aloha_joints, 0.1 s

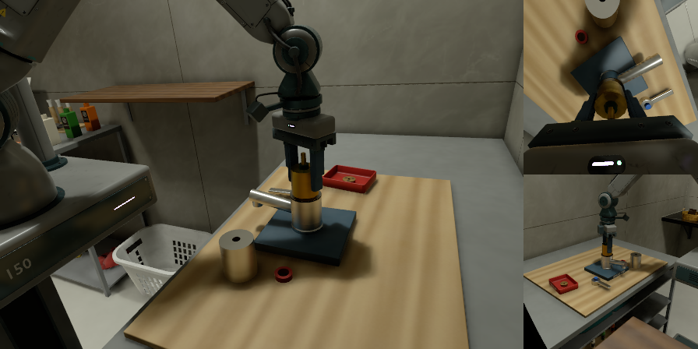R joints -53 39 -27 104 25 43 129, 487 275 131, 0 0 -100, -89 45 0, 49. Torso joints 584. Base. Camera 681 -249 392, -43 81 -40, 90 43 -10
[-0.923, 0.684, -0.470, 1.817, 0.438, 0.746, 2.257, 0.45, 0.584, 0.000, 0.000, 0.000]

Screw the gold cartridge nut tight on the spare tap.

[-0.926, 0.684, -0.470, 1.820, 0.439, 0.742, 2.261, 0.36, 0.584, 0.000, 0.000, 0.000]
